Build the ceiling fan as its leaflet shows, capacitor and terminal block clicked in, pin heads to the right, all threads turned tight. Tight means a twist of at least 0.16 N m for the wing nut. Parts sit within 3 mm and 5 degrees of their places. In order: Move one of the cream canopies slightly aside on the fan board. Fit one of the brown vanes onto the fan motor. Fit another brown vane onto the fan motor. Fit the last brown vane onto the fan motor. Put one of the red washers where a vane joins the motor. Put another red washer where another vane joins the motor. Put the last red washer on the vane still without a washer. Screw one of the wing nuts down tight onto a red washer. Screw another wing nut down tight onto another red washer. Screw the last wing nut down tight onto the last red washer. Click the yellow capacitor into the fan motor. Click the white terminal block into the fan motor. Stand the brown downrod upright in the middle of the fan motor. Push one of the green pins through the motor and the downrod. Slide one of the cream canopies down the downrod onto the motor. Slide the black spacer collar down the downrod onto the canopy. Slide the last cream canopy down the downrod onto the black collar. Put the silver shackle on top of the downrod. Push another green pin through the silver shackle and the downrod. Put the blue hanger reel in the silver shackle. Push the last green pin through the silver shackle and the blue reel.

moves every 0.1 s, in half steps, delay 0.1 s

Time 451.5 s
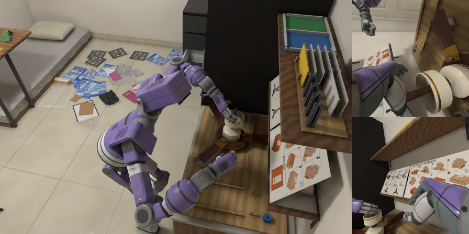C545 R554755444521557580589456509011t515528624i515565625m507544574r490540566e467785385 L576782541581558507497492600096t515526615i522380615m504380617r487380613e496758622

hold
Lt500498501i498502502m500507502r500502501
Lt500495504i496506505m500533501r499518504
Lt501491506i495511507m501565481r500562493
Lt503489506i496512506m502564461r502574467
Lt502491504m501539460r504554450
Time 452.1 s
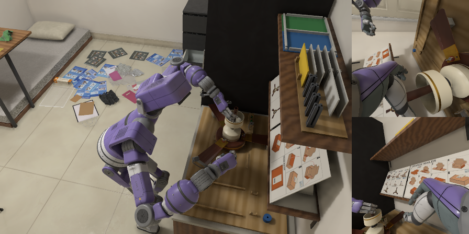C545 R554755444521557580589456509011t515528624i515565625m507544574r490540566e467785385 L576782541581558507497492600096t515522619i518385620m505417616r486406617e496758622

Lt499494502m501513475
hold
Lm500501497r500500495
hold
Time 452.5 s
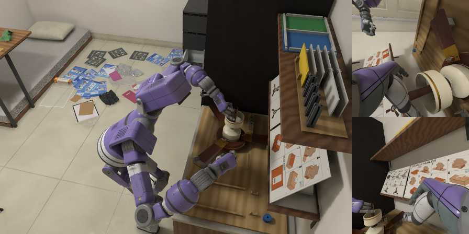C545 R554755444521557580589456509011t515528624i515565625m507544574r490540566e467785385 L576782541581558507497492600072t515512623i516394623m506456576r490460568e496758622

Lm500500499
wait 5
L504476500498500499500t500489502i499512502
L511450501497500496500t500483502i499517502
L521426503498500495500t500484501i499516501
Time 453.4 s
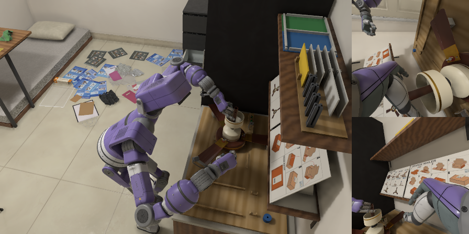C545 R554755444521557580589456509011t515528624i515565625m507544574r490540566e467785385 L576780541582557507497492600068t515510623i515397624m506456574r490459567e496758622

L531412506496500495500t500488500i500512500e533510486
L551424512495502497500t500489500i500512500e540512481
L565448515496506500500i501506500r500500499
L567478518497506501500t502472495i503525496m500500498r500500497
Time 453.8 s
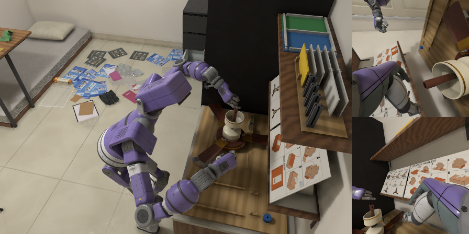C545 R554755444521557580589456509011t515528624i515565625m507544574r490540566e467786385 L583763542583555505498495600039t515491624i515416625m506456574r490459567e503760619

L562504520498506504500t500497500i500503500m501500500r500501500
L570532527499508506500t500499500i500504500r500500501
L577556530499510511500t499509502i498491502m500500501
L573580533500512513500
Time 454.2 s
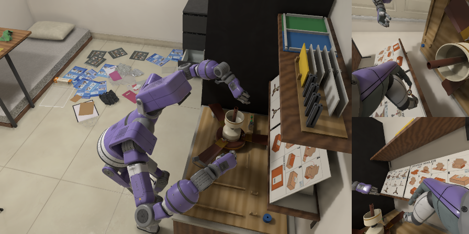C545 R554755443521557579589456508011t515528624i515565625m507544574r490540566e467786385 L598763547582558499504497600022t515479624i516427625m507456574r490460566e511765613

L564594533500512513500t500502500
L548604533500510512500
L535608533502510513500
L521610532501510514500
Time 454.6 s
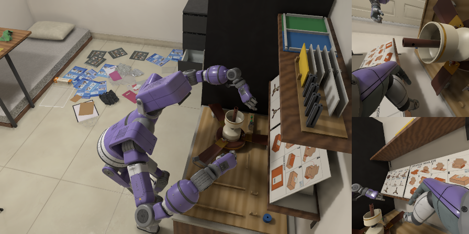C545 R554755443521557579589456508011t515528624i515565625m507544574r490540566e467786385 L611783553575566491513499599028t515483624i515423626m506456574r490460566e517772608

L511612531501510514500e506528485
L499606527502508513500e501524489
L494598524503506511500e499524490
L493572517502504508500
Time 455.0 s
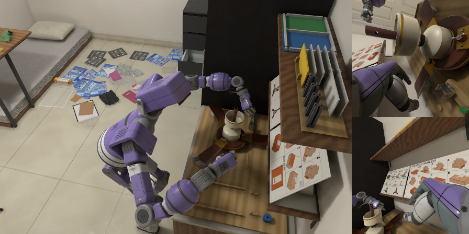C545 R554755444521557579589456509011t515528624i515565625m507544574r490540566e467786385 L613807560567573486521500598028t515483624i515423626m506456574r490460566e518779604

L494548511502504505500
L497524505
hold
hold
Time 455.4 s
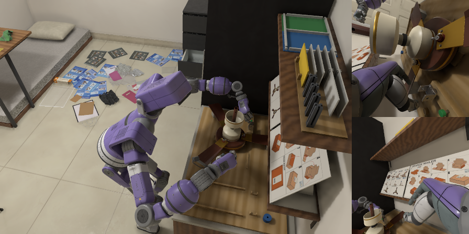C545 R554755444521557580589456508011t515528624i515565625m507544574r490540566e467786385 L612819562563576485524500597028t515483624i515423626m506456574r490460566e518782602

L504514500
L510530499501498503500
L512538495
L512534495
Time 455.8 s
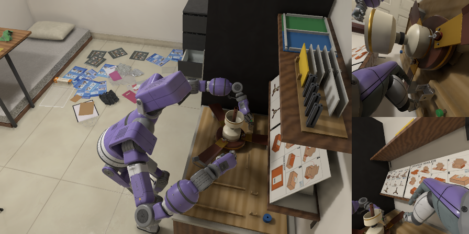C545 R554755444521557580589456509011t515528624i515565625m507544574r490540566e467786385 L613822562563577485523500597028t515483624i515423626m506456574r490460566e519783601

L510528499
L508522498
L504512497
hold
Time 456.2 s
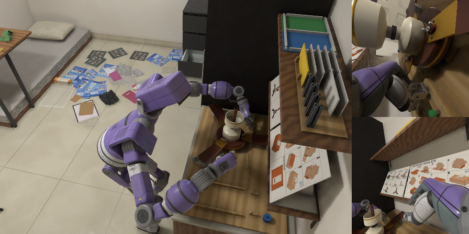C545 R554755444521557580589456509011t515528624i515565625m507544574r490540566e467786385 L615828562562577486523500597028t515483624i515423626m506456574r490460566e521786597

hold
hold
Lt500497500i500505499
Lt500495500i500507499
Lt500495500i500506500
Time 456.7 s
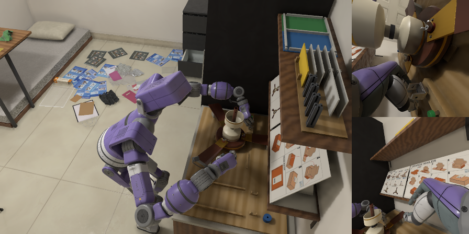C545 R554755444521557580589456509011t515528624i515565625m507544574r490540566e467786385 L615829562562577486523500597027t515483624i515424626m506456574r490460566e521786597

Lt500496500i500504500
Lt500496500i500504500
Lt500496500i500506500
Lt500500499i500501500
Lt500496499i501505499m500500499r500500499
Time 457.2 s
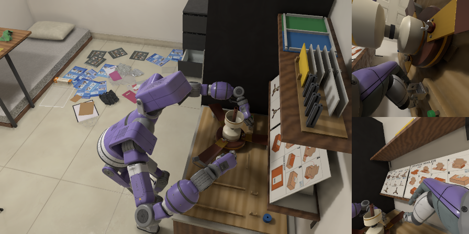C545 R554755444521557580589456509011t515528624i515565625m507544574r490540566e467786385 L615829561562577486523500597018t515477624i515430626m506457574r490460566e521786597

Lt500491498i501509497m500500497r500500497
Lt501488498i502511497
Li501510498m500500497r500500497
Lt501488498i501510498m500500497r500500497
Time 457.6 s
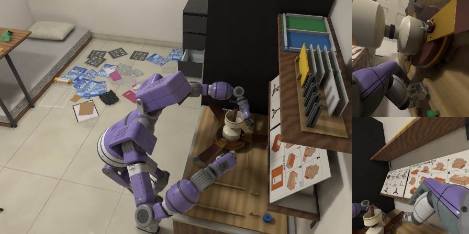C545 R554755444521557580589456509011t515528624i515565625m507544574r490540566e467786385 L615829562562577486523500597017t515477624i515432625m506456572r490459564e521786597

Lm500500497
Lt501489498m500500497r500500497
hold
L500496500m500500497r500499497
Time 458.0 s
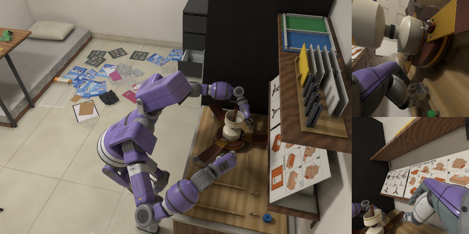C545 R554755444521557580589456509011t515528624i515565625m507544574r490540566e467786385 L615829562562577486523500597017t515476624i515432625m506456568r490459560e521786597

L502480501
L500460500m500500497r500499498
L496448500
L491440500m500499498r500499498
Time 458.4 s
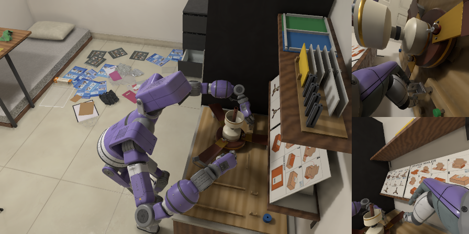C545 R554755444521557580589456509011t515528624i515565625m507544574r490540566e467786385 L615823561562577486523500597017t516476624i515432625m506456564r490458557e521784598

L486428497
L481410489e492462527
L475392487
L472386485
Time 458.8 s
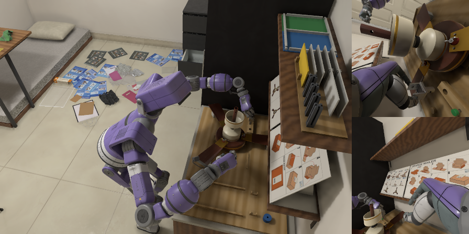C545 R554755444521557580589456509011t515528624i515565625m507544574r490540566e467786385 L612806560563577486522499597017t516476624i515432625m506455563r490457556e520779603

L470382484
L468386483
L466382479
L462384477e508458502
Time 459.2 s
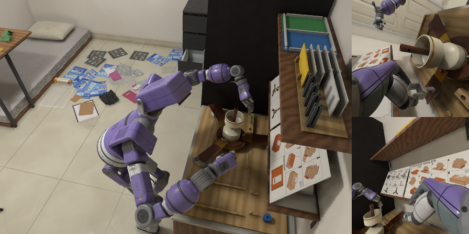C545 R554755444521557580589456509011t515528624i515565625m507544574r490540566e467786385 L605781556563577486522499597017t516476624i515432625m506455563r490457556e519770606

L457386474e509458500
L451396473e507462499
L445408468
L439422465
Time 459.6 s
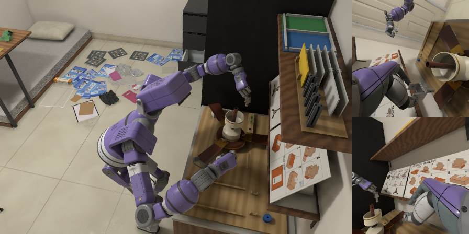C545 R554755444521557580589456509011t515528624i515565625m507544574r490540566e467786385 L595757551563577486522499597017t516476624i515432625m506455563r490457556e521762606

L439456465
L447488471
L458510477
L465518481502502501500
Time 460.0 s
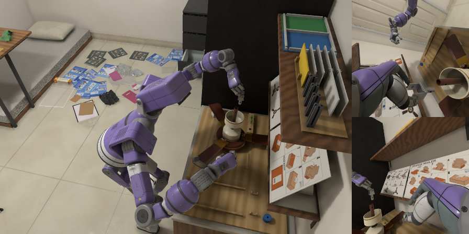C545 R554755443521557580589456509011t515528624i515565625m507544574r490540566e467786385 L583750544563577486522499597017t516476624i515432625m506455563r490457556e520758608

L482512488
L493504496499500502500
L500500500
hold
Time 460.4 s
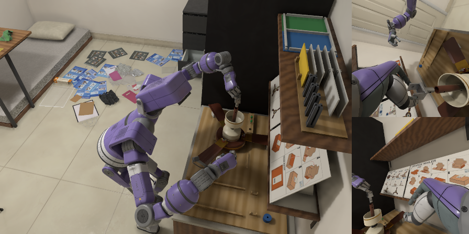C545 R554755443521557580589456509011t515528624i515565625m507544574r490540566e467786385 L580752541562577486523499597017t516476624i515432625m506455563r490457556e517759610

hold
hold
L508500498503500511500
L518502496506500522500
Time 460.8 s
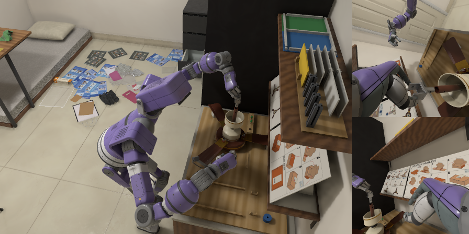C545 R554755444521557580589456509011t515528624i515565625m507544574r490540566e467786385 L580752542561578486523499597017t516476624i515432625m506455563r490457556e517759609

L523506495508502532500
L524506493510502535500
L524506493511500534500
L522506494509500530500t499490497r500499500
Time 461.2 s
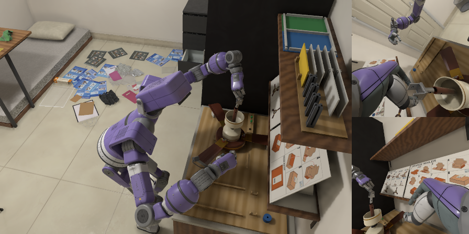C545 R554755444521557579589456508011t515528624i515565625m507544574r490540566e467786385 L584754540541591491524499597017t516476624i515432625m506455563r490457556e527757600

L515508497506500519500
L507508499504500509500
L504508500
L506504497
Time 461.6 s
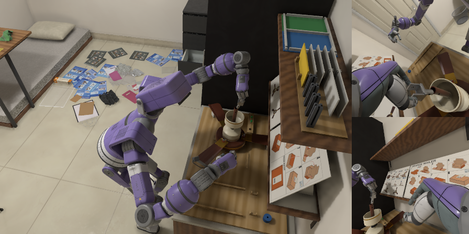C545 R554755444521557579589456509011t515528624i515565625m507544574r490540566e467786385 L587756540529596494524498597017t514476624i515432625m506455563r490457556e533754593

L505502498498498495500t502490498i502511497
L499500502498498492500
L491500504498500487500
L487500502497500485500
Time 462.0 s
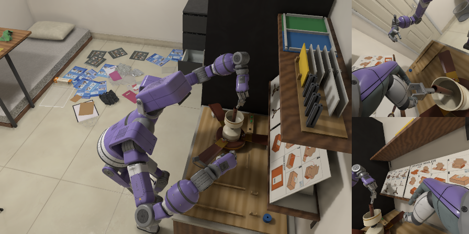C545 R554755443521557580589456509011t515528624i515565625m507544574r490540566e467786385 L587756540533594494524498597017t515476624i516432625m506455563r490457556e532755594

L486500504495500484500
L486500504495500484500e472506535
L486502504495500484500e474506531
L486502504496502482500e472512530
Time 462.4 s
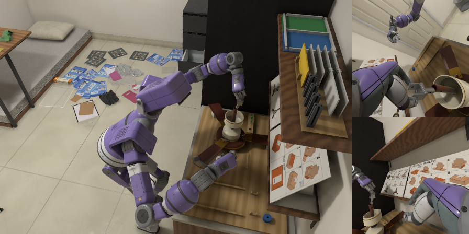C545 R554755444521557580589456509011t515528624i515565625m507544574r490540566e467786385 L585756541545589491523498597017t515476624i516432625m506455563r490457556e528757600

L485504503496502482500
L485506503495500484500
L486508504495500484500
L489508503496500486500
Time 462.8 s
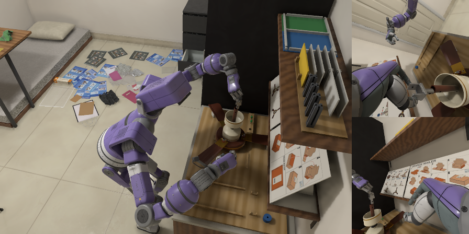C545 R554755444521557580589456509011t515528624i515565625m507544574r490540566e467786385 L582756541556582489523498597017t514476624i516432625m506455563r490457556e521759606

L489512503499500490500
L492514502498500495500t503489498i501510498
hold
hold
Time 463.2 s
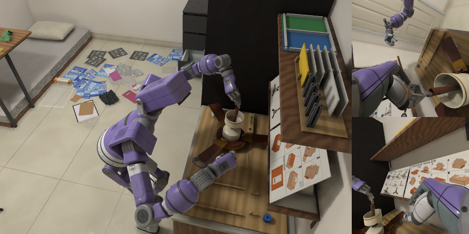C545 R554755443521557580589456509011t515528624i515565625m507544574r490540566e467786385 L580757542562578487523497597017t515476624i515432625m506455563r490457556e516760611

hold
hold
L500490500498500499500
L500478500
